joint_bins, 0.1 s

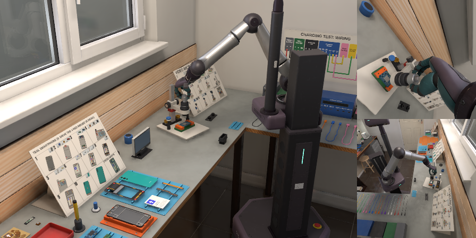R joints -57 38 31 94 103 -54 -110, 268 514 206, 31 -24 -92, 62 78 0, 29, tips 15 24 124, 24 67 126, 6 68 125, -10 43 56, -22 42 51. Torso joints 675. Base. Camera -1840 908 1053, 90 -15 -42, -17 -98 -1

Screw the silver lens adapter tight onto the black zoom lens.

128 128 128 128 128 128 129 36 128 128 128 128 128 128 128 128 128 128 128 128 128 128 128 128 128 128 128
